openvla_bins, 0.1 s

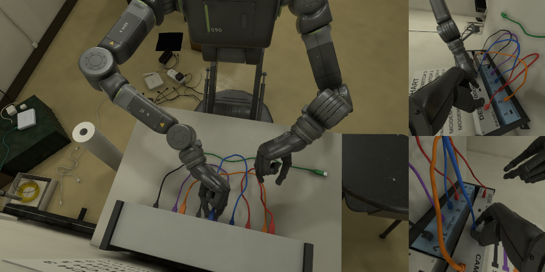R 20 209 681, -13 99 7, 97 14 -22, 1, tips 16 35 124, 16 57 125, 7 45 63, -10 43 56, -22 41 51. L 170 112 661, -3 95 32, 99 8 -13, 15, tips 15 -26 125, 15 -68 125, 6 -44 74, -10 -40 66, -22 -39 59. Camera 1653, -9 -43 -90

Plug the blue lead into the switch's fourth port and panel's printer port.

128 128 128 128 128 128 0 128 128 128 128 128 128 128 128 128 128 128 128 128 128 128 128 128 128 128 128 128 40 128 128 128 128 128 128 128 128 128 128 128 128 128 128 128
